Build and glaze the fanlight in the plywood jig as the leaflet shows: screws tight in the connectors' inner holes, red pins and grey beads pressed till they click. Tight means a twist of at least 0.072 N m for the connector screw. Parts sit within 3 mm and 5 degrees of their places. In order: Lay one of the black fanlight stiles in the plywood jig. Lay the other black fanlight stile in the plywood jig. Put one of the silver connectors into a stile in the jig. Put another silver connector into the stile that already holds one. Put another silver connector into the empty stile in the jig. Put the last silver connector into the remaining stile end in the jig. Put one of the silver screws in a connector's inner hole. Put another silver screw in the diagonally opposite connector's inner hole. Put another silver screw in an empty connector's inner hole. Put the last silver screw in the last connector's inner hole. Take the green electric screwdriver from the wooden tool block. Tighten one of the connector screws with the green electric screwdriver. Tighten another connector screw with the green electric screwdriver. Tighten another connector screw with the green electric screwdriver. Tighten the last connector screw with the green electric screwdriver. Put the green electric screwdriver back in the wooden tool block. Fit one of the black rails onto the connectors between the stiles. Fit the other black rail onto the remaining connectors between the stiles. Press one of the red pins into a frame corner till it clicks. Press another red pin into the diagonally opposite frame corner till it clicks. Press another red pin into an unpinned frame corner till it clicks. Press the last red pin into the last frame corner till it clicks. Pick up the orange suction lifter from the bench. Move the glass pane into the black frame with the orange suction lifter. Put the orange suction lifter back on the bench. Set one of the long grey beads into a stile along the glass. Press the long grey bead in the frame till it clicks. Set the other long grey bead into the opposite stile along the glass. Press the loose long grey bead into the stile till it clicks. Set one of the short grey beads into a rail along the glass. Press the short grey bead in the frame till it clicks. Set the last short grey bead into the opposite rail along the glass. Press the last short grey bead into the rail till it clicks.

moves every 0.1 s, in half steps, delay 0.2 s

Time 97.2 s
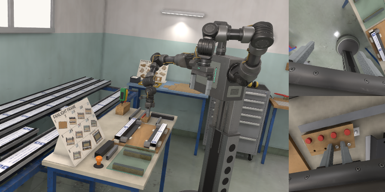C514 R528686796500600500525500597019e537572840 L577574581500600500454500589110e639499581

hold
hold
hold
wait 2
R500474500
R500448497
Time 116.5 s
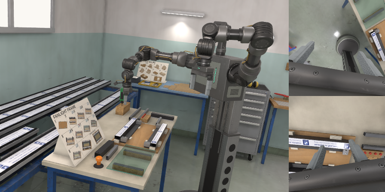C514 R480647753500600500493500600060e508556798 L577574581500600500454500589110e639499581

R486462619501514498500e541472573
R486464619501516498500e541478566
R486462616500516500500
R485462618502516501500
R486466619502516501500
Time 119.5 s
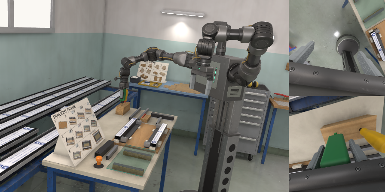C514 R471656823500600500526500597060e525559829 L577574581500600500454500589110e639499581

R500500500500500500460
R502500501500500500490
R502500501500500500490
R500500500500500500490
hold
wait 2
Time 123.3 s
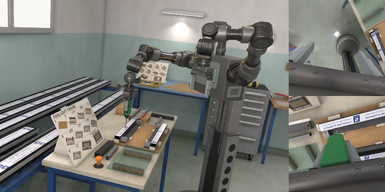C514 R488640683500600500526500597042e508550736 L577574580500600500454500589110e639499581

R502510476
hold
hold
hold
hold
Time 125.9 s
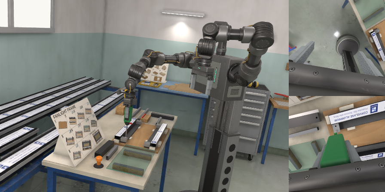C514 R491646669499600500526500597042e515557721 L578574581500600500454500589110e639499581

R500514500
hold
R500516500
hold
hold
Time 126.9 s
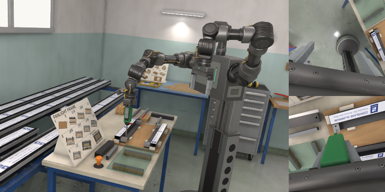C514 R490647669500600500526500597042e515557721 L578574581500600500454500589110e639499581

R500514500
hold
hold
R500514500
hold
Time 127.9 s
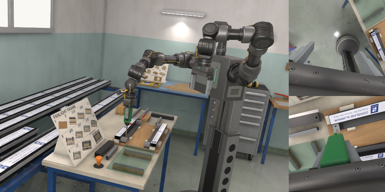C514 R491647669499600500525500597042e515557721 L578574581500600500454500589110e639499581

R499514502
hold
hold
hold
hold
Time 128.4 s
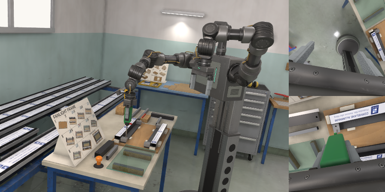C514 R491647669499600500523500597042e515557720 L578574581500600500454500589110e639499581

R499510502498494499500
R497506503497482497500
R497504503497484497500
hold
R500504500500498500500
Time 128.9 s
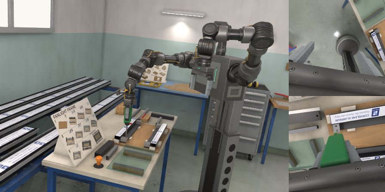C514 R490647669500600499516501599042e515557722 L577574581500600500454500589110e639499581

hold
hold
R500498500500498500500
R500494500500496500500
hold
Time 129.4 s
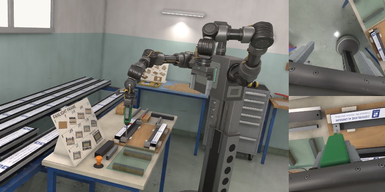C514 R490647669500600499514501599042e515556722 L577574581500600500454500589110e639499581

R500494500
hold
hold
hold
R499486502
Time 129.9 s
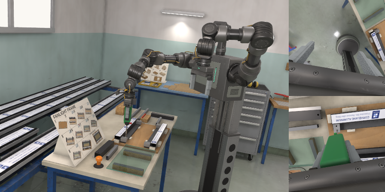C514 R490646669500600499512501599042e515556722 L577574581500600500454500589110e639499581

R499472502502502501500
R499460502
R503458500
R503470500
hold
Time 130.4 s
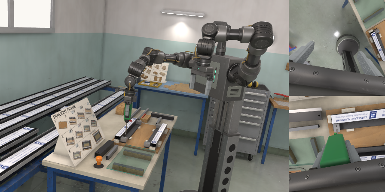C514 R490641669500600500513500599042e515553722 L577574581500600500454500589110e639499581

hold
hold
hold
B499500500
B490500497
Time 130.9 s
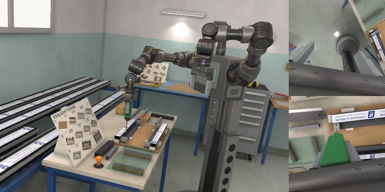C514 R490639669500600500513500599042e515551722 L577574580500600500454500589110e639499581

B476500493
B464500488
B461501486
R512488510 B469501488
B483500494
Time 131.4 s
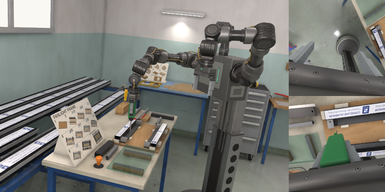C514 R498640676500600501515499599042e523551728 L583575586501600500456500590110e646499585

hold
hold
hold
hold
hold
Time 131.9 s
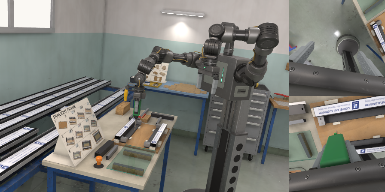C514 R503640683500600500517500599042e531551735 L586575590500600500458500591110e650499589

hold
hold
hold
hold
hold
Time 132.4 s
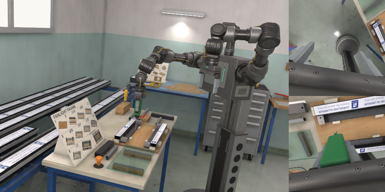C514 R505638683499600500517500599042e531551735 L589573592500600500457500590110e650499589

R521496484
R541498464
R561502436
R568508419
R568508416
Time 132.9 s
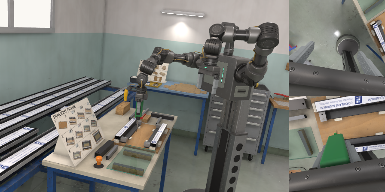C514 R509639678500600500517500599042e532551732 L588574591500600500457500590110e650499589

R559508429
R543510455
R526514478
R509510492
hold
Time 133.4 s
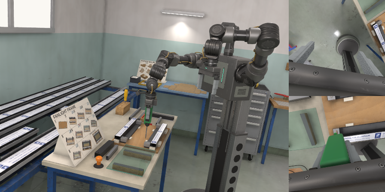C514 R523642661500600500517500599042e542555717 L588574590500600500457500590110e650499589

R500500500
hold
hold
R503504500
R502510501
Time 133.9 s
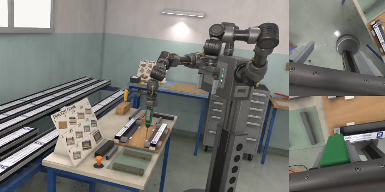C514 R523644660500600500517500599042e543556716 L588574591500600500457500590110e650499589

R502508501
hold
hold
hold
hold
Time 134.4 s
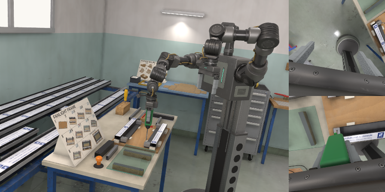C514 R524645660500600500517500599042e543557715 L588574591500600500457500590110e650499589

R502498501
hold
R500504500
R500508500
R502512501
R502512501
R502516501
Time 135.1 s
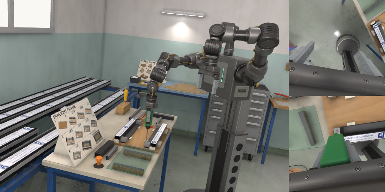C514 R524646660500600500517500599042e543558715 L588574591500600500457500590110e650499589

hold
R499514502
hold
hold
R499514502
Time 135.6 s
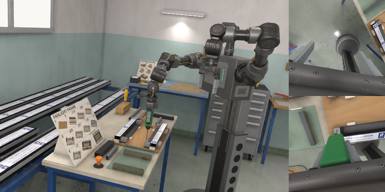C514 R524646660499600500517500599042e544558715 L589574591500600500457500590110e650499589

hold
R500514500
R500514500
hold
R499514502
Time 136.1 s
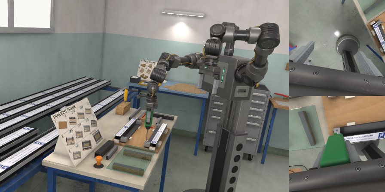C514 R524647660500600500517500599042e544558715 L589574591500600500457500590110e650499589

hold
R499514502
hold
R500516500
hold
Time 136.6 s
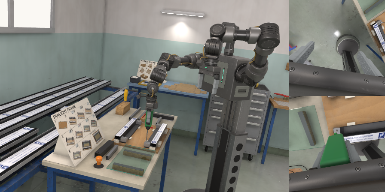C514 R524647660500600500517500599042e544559715 L589574591500600500457500590110e650499589

hold
R499514502
hold
R499514502
hold
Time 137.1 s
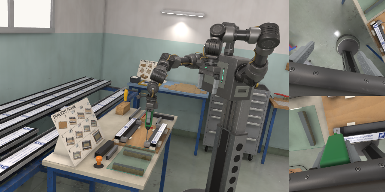C514 R524647660499600500517500599042e544559715 L589574591500600500457500590110e650499589

hold
R500516500
hold
hold
R499514502498502499500
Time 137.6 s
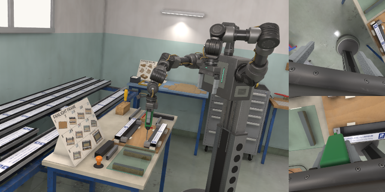C514 R524647660500600500516500599042e544559715 L589574591500600500457500590110e650499589

hold
R499516502
hold
hold
hold
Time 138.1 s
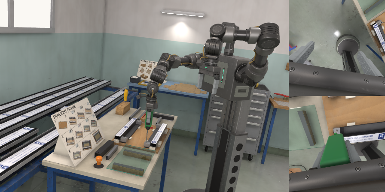C514 R524647660500600500515500599042e544559714 L588574591500600500457500590110e650499589

hold
R499514502
hold
hold
R499510502498494499500
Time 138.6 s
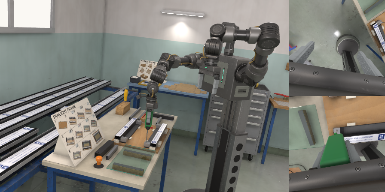C514 R524647660500600500514500599042e544559715 L589574591500600500457500590110e650499589

R499506502500484497500
R499504502500484497500
hold
R502504501500498500500
hold
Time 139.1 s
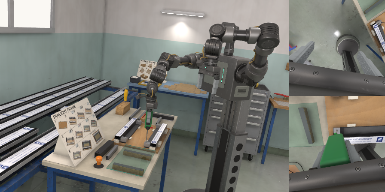C514 R524647660501600500506500600042e544558715 L588574591500600500457500590110e650499589

hold
R500500500500498500500
R500494500
R499494502500498500500
hold
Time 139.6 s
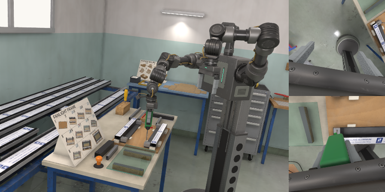C514 R524647660500600500505500600042e543558715 L588574591500600500457500590110e650499589

R502496501
hold
hold
hold
R500482506
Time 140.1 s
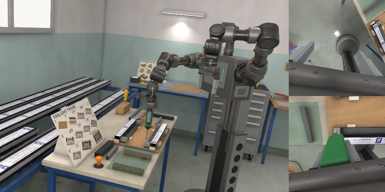C514 R524647660500600500504500600042e543557716 L588574591500600500457500590110e650499589

R503468515500502500500
R511472543
R521486572e447468579
R527494601e439468601
R532496621501500498500e442478610
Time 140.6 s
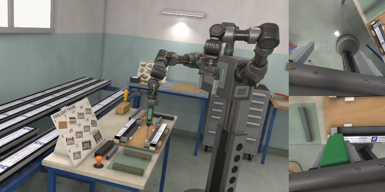C514 R525643666500600500505500600042e539554720 L588574590500600500457500590110e650499589

R537496627e448488615
R538498629e456492617
R538498626e466494612
R538498626e474494609
R537496627e482494605
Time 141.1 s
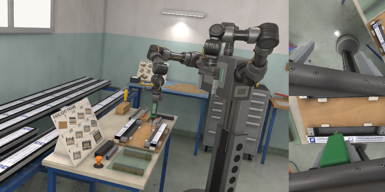C514 R533642695499600499505501600042e525549748 L588574591500600500457500590110e650499589

R536498629e488498608
R535498626e494498607
R535498626e500500609
R533498616e506502602
R531500604e511504590
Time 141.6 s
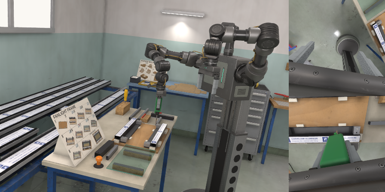C514 R542642727500600499505501600042e521548776 L588574591500600500457500590110e650499589

R524506577e509506570
R516512550
R509512523
hold
hold
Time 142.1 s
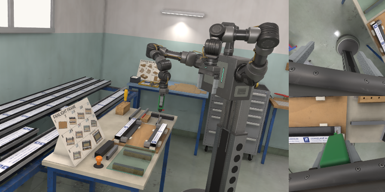C514 R547643747500600500505500600042e523550796 L588574591500600500457500590110e650499589

R500498500
hold
R499500502
R496506502
R496508502
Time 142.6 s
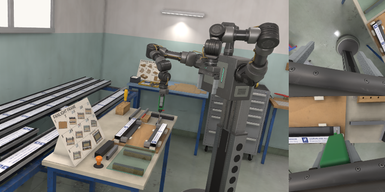C514 R548644748500600500505500600042e523551797 L588574591500600500457500590110e650499589

hold
R499500502
hold
hold
hold
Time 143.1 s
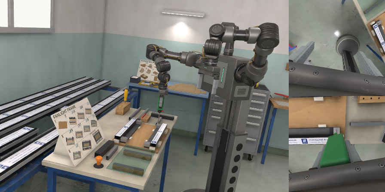C514 R547645748500600500505500600042e523552798 L588574591500600500457500590110e650499589

R500502500
R501508498
R501512498500498500500
hold
hold
hold
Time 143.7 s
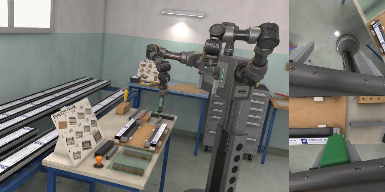C514 R547646748500600501504499600042e523552797 L588574591500600500457500590110e650499589

hold
R500508503
hold
R502510501
hold
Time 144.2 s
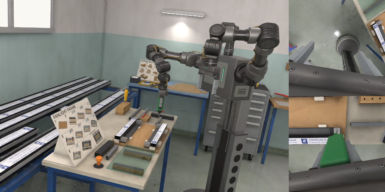C514 R547646748500600500504500600042e523553797 L588574591500600500457500590110e650499589

R500510503
hold
R500510503
hold
hold
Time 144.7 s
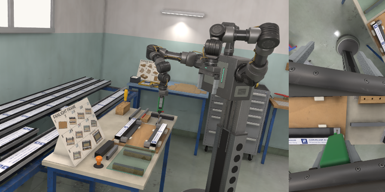C514 R547646748500600500504500600042e523553798 L588574591500600500457500590110e650499589

R500510503
hold
hold
hold
R500510503
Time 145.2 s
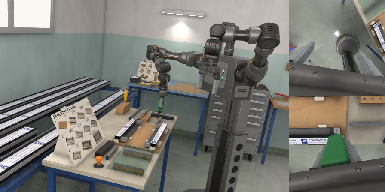C514 R547647748500600500504500600042e523553798 L588574591500600500457500590110e650499589

hold
hold
R502510501
hold
R500510503
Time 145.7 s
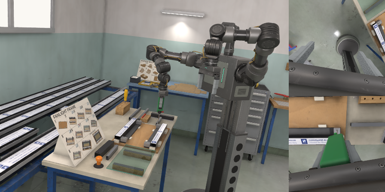C514 R547647748500600500504500600042e523553798 L588574591500600500457500590110e650499589

hold
R500510503
hold
hold
R500510503
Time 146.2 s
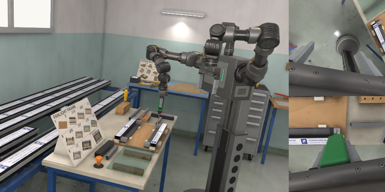C514 R547647748500600500504500600042e523553798 L588574591500600500457500590110e650499589

hold
hold
R500512503
hold
R500510503
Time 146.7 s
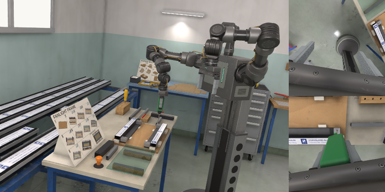C514 R547647748500600500503500600042e523554798 L588574591500600500457500590110e650499589

hold
hold
hold
hold
R500512503
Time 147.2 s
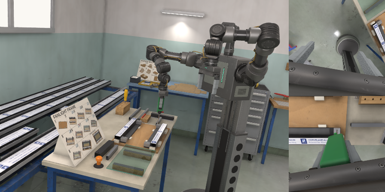C514 R547647748500600500502500600042e522554797 L588574591500600500457500590110e650499589

hold
R500510503
hold
hold
R499506504498496499500
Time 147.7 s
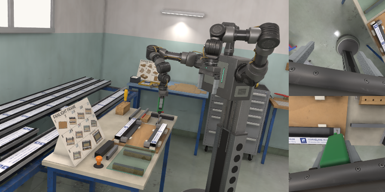C514 R547647748500600500501500600042e522554797 L588574591500600500457500590110e650499589

R499502504498484499500
R497500503500484497500
R499500502
hold
hold
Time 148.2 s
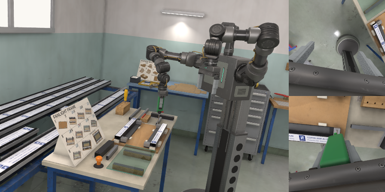C514 R546647748501600499492501600042e523554799 L588574591500600500457500590110e650499589

R503494500502498501500
R503488500
R502488501502498501500
hold
hold
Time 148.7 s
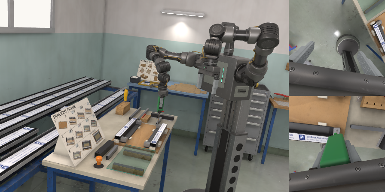C514 R547646748500600500491500600042e523553798 L588574591500600500457500590110e650499589

hold
R497486500
R490474502498502499500e507470511
R468476510e511458525
R445488516e513472537
R418494523e515490544
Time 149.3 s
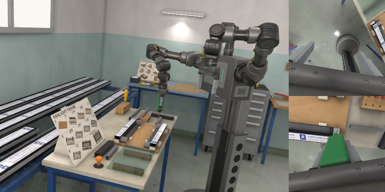C514 R546643748500600500491500600042e523550799 L588574591500600500457500590110e650499589

R403496528e516498547
R403496528e513498534
R414496525
R433496517
R451498511
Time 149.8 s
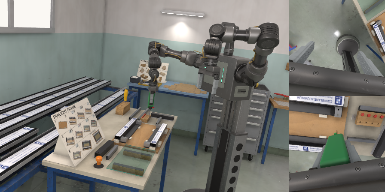C514 R526642754501600499492501600042e526547809 L588574591500600500457500590110e650499589

R467506509
R476512506
R488510505
R496504502
hold
